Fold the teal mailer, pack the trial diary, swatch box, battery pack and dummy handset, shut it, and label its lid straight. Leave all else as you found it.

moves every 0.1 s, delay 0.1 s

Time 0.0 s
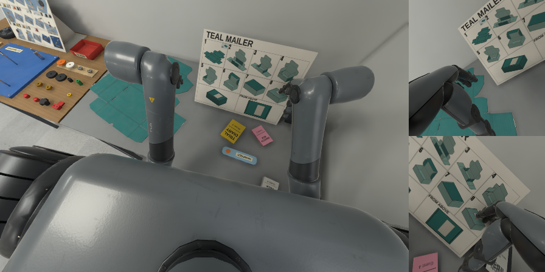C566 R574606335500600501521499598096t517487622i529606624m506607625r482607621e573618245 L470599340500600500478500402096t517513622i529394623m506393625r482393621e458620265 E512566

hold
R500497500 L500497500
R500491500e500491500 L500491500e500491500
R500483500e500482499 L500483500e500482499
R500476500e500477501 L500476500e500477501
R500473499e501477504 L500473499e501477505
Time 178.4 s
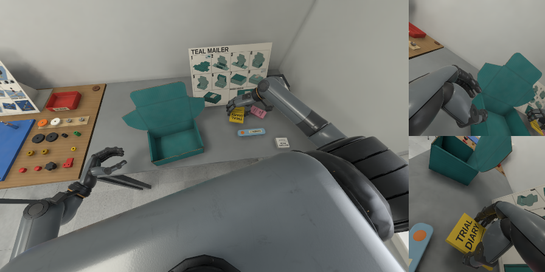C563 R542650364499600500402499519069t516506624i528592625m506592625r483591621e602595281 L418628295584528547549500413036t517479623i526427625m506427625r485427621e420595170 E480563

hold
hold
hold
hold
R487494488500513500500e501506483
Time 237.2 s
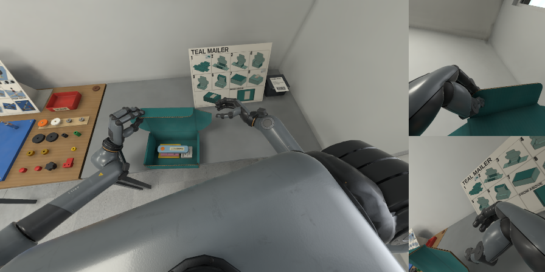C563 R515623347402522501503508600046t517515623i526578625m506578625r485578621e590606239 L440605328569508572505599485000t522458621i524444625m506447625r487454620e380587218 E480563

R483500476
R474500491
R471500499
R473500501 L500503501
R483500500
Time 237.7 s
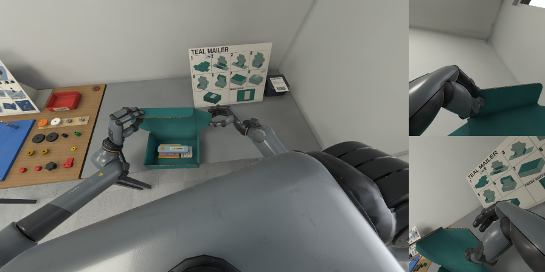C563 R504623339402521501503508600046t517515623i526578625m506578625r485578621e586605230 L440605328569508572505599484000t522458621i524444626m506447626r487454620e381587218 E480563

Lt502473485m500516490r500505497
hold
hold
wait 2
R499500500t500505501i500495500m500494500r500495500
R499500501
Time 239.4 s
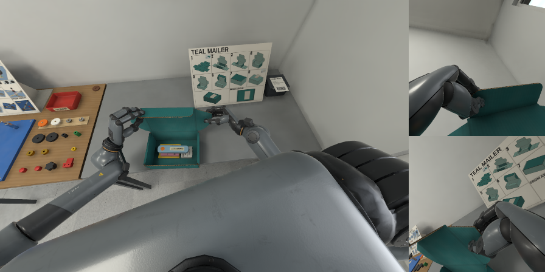C563 R501623339402521501503508600013t517531624i525562625m506559625r486563621e582608230 L440605328569508572505599484000t521458621i524444626m506447625r487454620e381587218 E480563

Rt500506500i499495500m500494500r500495500
Rt500506500i499494500r500495500
Rt500502499i499494500m500498499r500495500
Rt501511496i500495498m500496497r501492500 Lt502473485m500518488r500504498
Rt503524490i499489495m500492496
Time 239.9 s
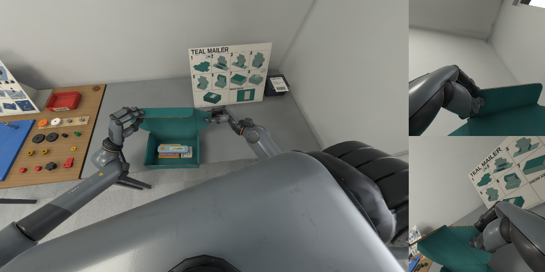C563 R501623339402521501503508600000t517537625i524555625m506553626r487555621e582608230 L440605328569508572505599484000t521458621i524444626m506447625r487454620e381587218 E480563

Rt505535483i499484491m500489494
Rt505535482i499483491m500488494r501494497
Rt505535482i499483491r501493496
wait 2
R501500500
R501500501
R499500507499497500500
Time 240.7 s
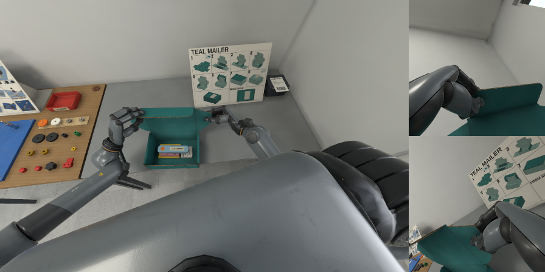C563 R501623339402521501502507600000t516539623i524553624m506552625r487551621e582608230 L440605328569508572505599484000t521458621i524444626m506447625r487454620e381587218 E480563

R498500512499495500500
R497501515500494500500
R497500515500493500500 Lt501473485m500518487r500502499
R497500515499493500500
R496500515499494500500
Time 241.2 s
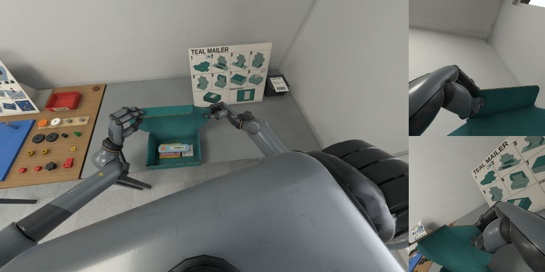C563 R500623344403521492493508599000t516539623i524553624m506552625r487551621e586609241 L440605328568508573504599485000t521458621i524444626m506448625r488454619e381587218 E480563

R496500515500494500500 Lr500500501
R496500515500494500500
R495500515500494499500
R495500514500494499500 Lr500498501
R494500514500494500500
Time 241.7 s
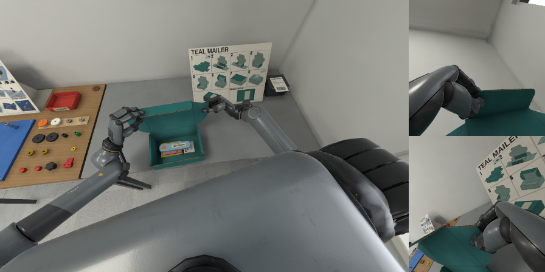C563 R498623351404521480481508598000t516539624i524553624m506552625r487551621e588611256 L440605328567508573504599485000t521459622i524445626m506449624r488455618e381587217 E480563

R495500513500495500500 Lt501471484i499517493r500497502
R497500509499497500500t507535482 Lr500496503
hold
Lm500517489r500501500
hold
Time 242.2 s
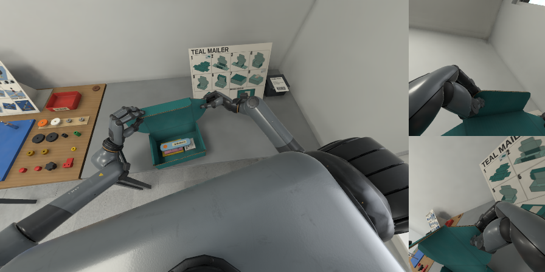C563 R496623356406520472473508596000t516539624i524553624m506552625r487551621e587612264 L440605328568509573504599484000t521459622i524445626m506449623r487450620e381587217 E480563

hold
R500500502 L499502501 B498500501
R499500505 L498502504 B496500501
R499500507 L497502506 B493500500
R498500508 L496502508 B490500500
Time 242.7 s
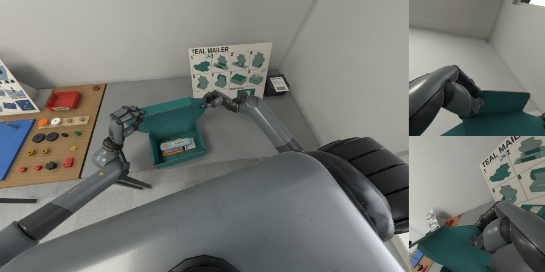C563 R495623357406521472473508596000t517539624i524553624m506552625r487551621e587612265 L440605329568508573505599484000t521459622i524445626m506449623r487451619e381587218 E480563

R497500511 L495502510 B488500500
R496500512 L495502510 B487500500
R496500513 L494502512 B486500500
R496500514 L494502513e499499512 B485500499
R496500514 L494502512 B485500499
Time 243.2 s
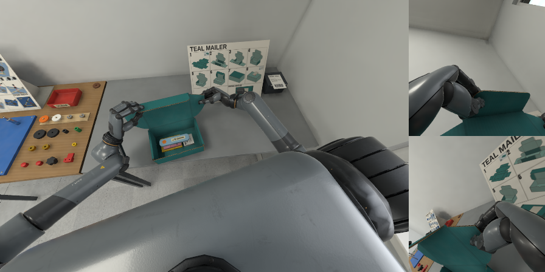C563 R493623363406521472473508596000t517540624i524553624m506552625r487551621e584612271 L438605335568508572505599484000t521459622i524445626m506449623r487451619e381589223 E480563

R496501513 L494502511 B486500500
R497501511 L495502511 B488500500
R497501510 L495502510 B490500500
R498501508 L496502507 B492500500
R499501506t506534482i499484492m500488493r501492496 L497502505 B494500500
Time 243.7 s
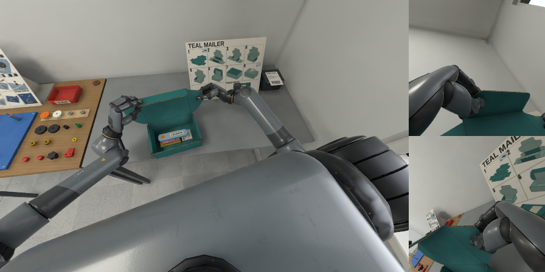C563 R491623369406521472473508596000t517540624i524553624m506552625r487551621e581613277 L436605342568508572504599484000t521459622i524445626m506449623r487451619e382589229 E480563

hold
Lt502471484m500516490
hold
hold
hold
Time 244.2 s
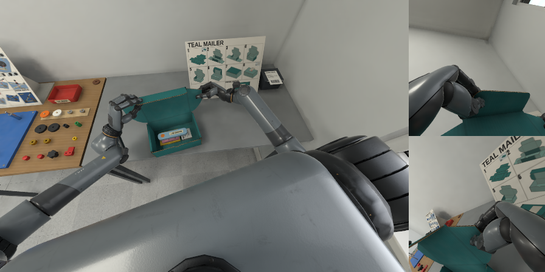C563 R491623371406521472473508596000t517540623i524553624m506552625r487551621e581613278 L435605343568508572505599484000t521459622i524445626m506449623r487451619e382590229 E480563

R500500500500500500500 L499500500500500500500t501475487i499515494m500513492
Lt500489496i500506498m500506497r500501500
L498500499t500501500i500499500m500499500r500499500
L497501498t500501500i500499500m500499500r500498500
Lt500501500i500499500m500499500r500498500
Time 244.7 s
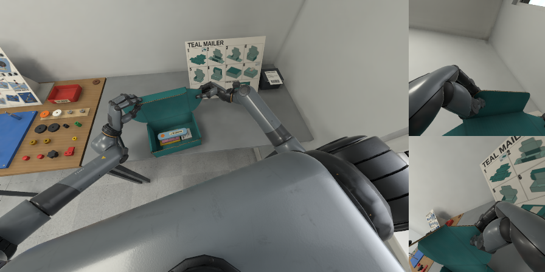C563 R490623371406521472473507596000t517540623i524553624m506552625r487551621e581613278 L435605343568508573504599485000t521460622i524443626m506448624r487451620e382590229 E480563

L497500499t500502500i500499500m500499500r500497500
L498500499t500504500i500496499m500496499r500495500
Lt498511501i501487499m500487500r499491500
Lt497516501i502484498m500483500r499487501
Lt497520501i502483498m500482501r499484501
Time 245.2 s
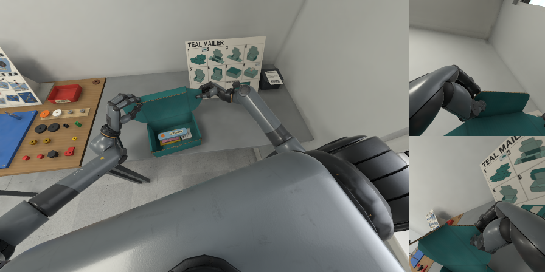C563 R491623371406521472473507596000t517540623i524554624m506552625r487550621e581613278 L434605343568508572505599484010t521465622i525437626m506441624r487444619e382589229 E480563

Li501490499m500488500r498482501
Lt498507500i500496500r499488501
L499500499t499502500i500500501
L488498495r500498500
L474496490
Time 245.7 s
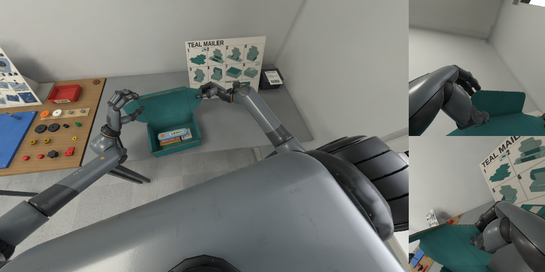C563 R491623371406521472473508596000t517540623i524554624m506552625r487549620e581613278 L434605342568508572505599484046t517484623i526421624m506422624r485423621e382589229 E480563

L465496487499500499500
L464497487497501497500
L470503493490504491500
L477509499482506485500
L482512503478507482500
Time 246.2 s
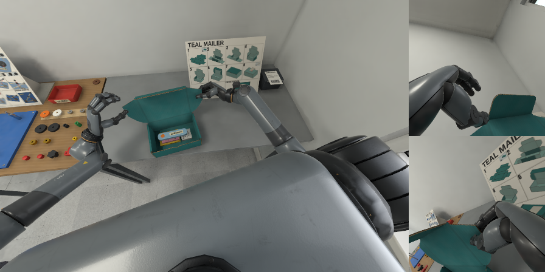C563 R491623371406521472473508596000t517540623i524554624m506552625r487549620e581613278 L418604337571509570510597477046t517485623i526422625m506422624r485422621e378582224 E480563

L487513504477507481500
L488514505477507480500e496491506
L488515505477507480500
L488514505477507481500
L488514505476507481500
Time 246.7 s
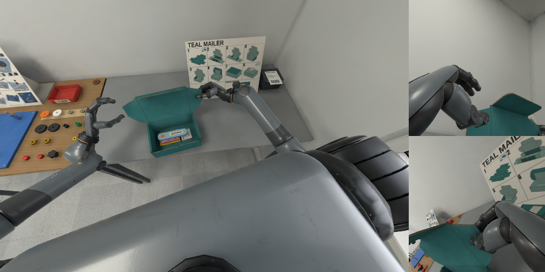C563 R491623371406521472473508596000t517540623i524554624m506552625r487549620e581613278 L411612339583509555534570437046t517485623i526422625m506422624r485422621e376578226 E480563

L488514505477507481500
L489515504477507481500
L489515504477507481500
L489515505477507481500
L494514507478507482500
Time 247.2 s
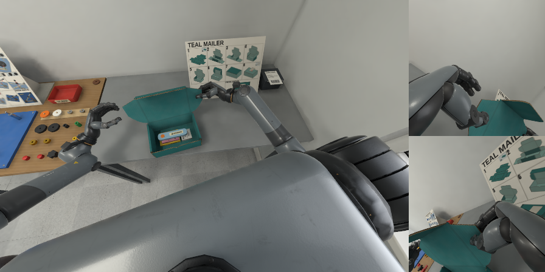C563 R491623371406521472473508596000t517540623i524555624m506552625r487549620e581613278 L405620341591498540540522411046t517485623i526422625m506422624r485422621e375575231 E480563

L501513508479506483500
L512508509486504489500
L522503510494502495500
L527501510
L527500510e502503507
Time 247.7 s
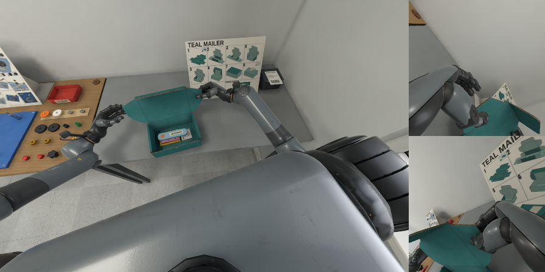C563 R491623371406521472473508596000t517540623i524555624m506552625r487549620e581613278 L408625345593486534532486406046t517485623i526422625m506422624r485422621e375574237 E480563

L518500506e501501505
L508500503e501501501
hold
hold
hold
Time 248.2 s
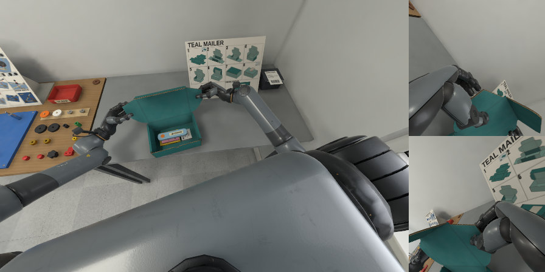C563 R491623371406521472473508596000t517540623i524555624m506552625r487549620e581613278 L416625348593486534532486406046t517485623i526422625m506422624r485422621e376576239 E480563

hold
L500501500498501500500t500495500i500505500m500504500r500504500
L500502500497501499500r500505500
Lt500495500i499506500m500504501r500505500
Lt500496500i499506500m500504501r500505500
Lt500496500i499506500m500505500r500505500
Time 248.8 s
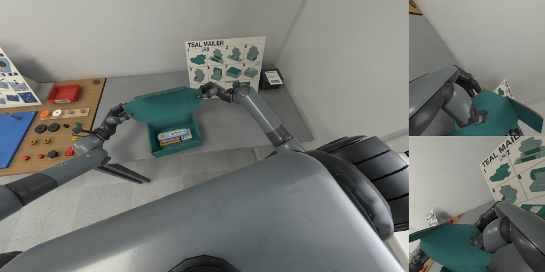C563 R491623371406521472473508596000t517540623i524555624m506552625r487549620e581613278 L416625348593487533531483406037t517480624i526427625m506426624r485426621e376575239 E480563

Lt500496500i499506500m500506500r500505500
Lt500496500i499506500m500506500r500505500
Lt500496500i499506500m500505500r500505500
Lt500496500i499506500m500506500r500505500
Lt500496500i499506500m500506500r500505500
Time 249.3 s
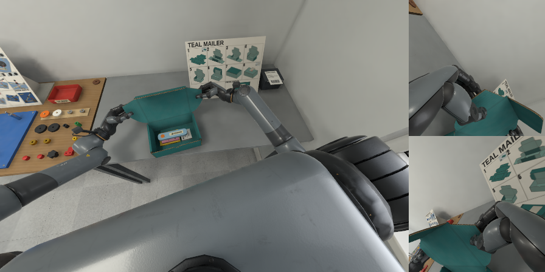C563 R491623371406521472473508596000t517540623i524555624m506552625r487549620e581613278 L416625348593487533531483406022t517474624i525437625m506434625r486434621e376575239 E480563

Lt500496500i499506500m500506500r500505500
Lt500495500i499507500m500506500r500505500
Lt500495500i499507500m500506500r500505500
Lt500495500m500506499r500505500
Lt500495500i500503499m500505499r500505500
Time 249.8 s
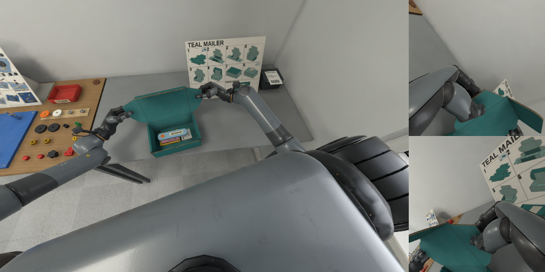C563 R491623371406521472473508596000t517540623i524555624m506552625r487549620e581613278 L416625348593487533531483406006t517468624i524446626m506444625r486442621e376575239 E480563

Lt500495500r500505500
Lt501491497i499508497m500502499r501507500
Lt502479491i499516493m500505497
Lt504469484i498523489m500508495
Rt505533483i499482492m500488494 Lt504468483i498523489m500508495r500506497
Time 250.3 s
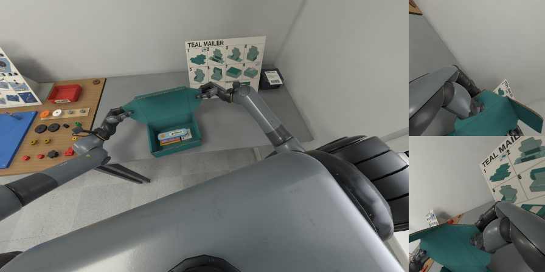C563 R490623371406521472473508596000t517540623i524555624m506552625r487549620e581613278 L416625348593487533531483406000t517463623i524448625m506449624r487450622e376575239 E480563

Lt505468484i498524489m500508496r501507497
hold
Lr500506497
R501500498499505499500 L501500498499496501500
R502500496497512497500 L502499495499489502500
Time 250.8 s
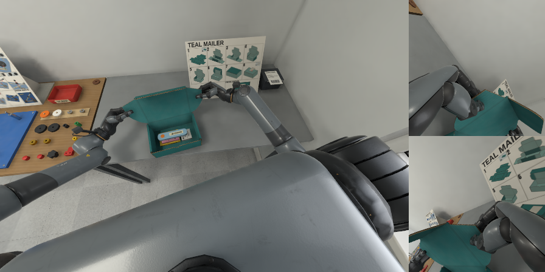C563 R490623371406521472473508596000t517540623i524555624m506552625r487549620e581613278 L416625348593487533531483407000t517463623i524450625m506450623r487452621e376575239 E480563

R502499494497517496500 L503498492499484503500
R502499493497519496500 L504498491499482503500
R501499493496519497500 L504499491499482503500
R501499493497519497500 L504499492500482503500
R500498491498519497500 L506497491500483504500e508513476
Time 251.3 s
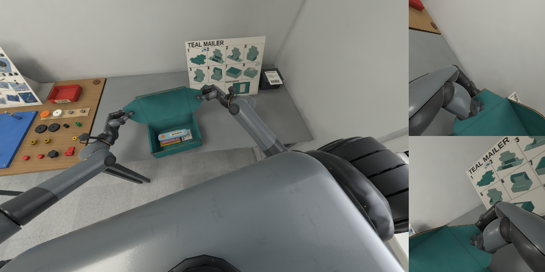C563 R491623369403525499502514599000t517540623i524554624m506552625r487550621e577617264 L417625346581491558556483419000t517463623i524449625m506450623r487453620e377581224 E480563

R499497488499519497500e455508457 L509496489499482504500e503503487
R497497485500518497500e459501460 L512496489499482503500t505467483r500503499
R495496484501517498500e458497461 L515497490499484503500
R491496484501513499500e463495467 L517498491499488503500
R488496485500509499500e473494476 L518498493500491501500
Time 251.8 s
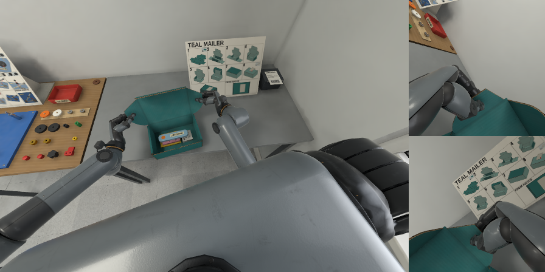C563 R491622363410531530535513593000t516540623i524554624m506552625r487551621e554620242 L420623341559497581580486442000t517463623i524449625m506450623r487452621e379584216 E480563

R489498490500505500500e484495486 L515498497500495500500
R492500496
hold
L505500502m500506497r500505497
Rt505532484i499484492m500488494r500496498 Lt505468484i498522489
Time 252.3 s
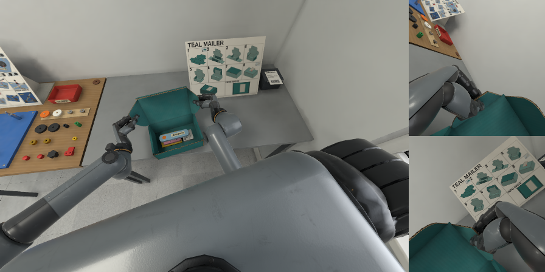C563 R489621360414533539545512589000t517539624i524554624m506552625r487549620e546618235 L424623339551499586585487450000t517463623i524449625m506450623r487452621e380586216 E480563

R493500496500498503500t502516494i499492497m500494497r500498499e506500500 L508500499502502499500t502484495i499511496m500503499r500502499
R490499490501497506500t500499500i500500501m500499500r500500501e514499498 L512499496502503498500t500501500i500499500m500501500r500500501
R488499486502496508500i500501500m500501500r500501500e519499497 L516498494502505497500m500499500r500499500
R486498486503495509500t500499500i500501500r500501500e519499498 L518498494503506497500t500500499i500498500m500499499r500499500
R486500487503494510500t500502499i500500499m500499499r500502499 L519498495504506497500t500498499i500496501m500498500r500498500
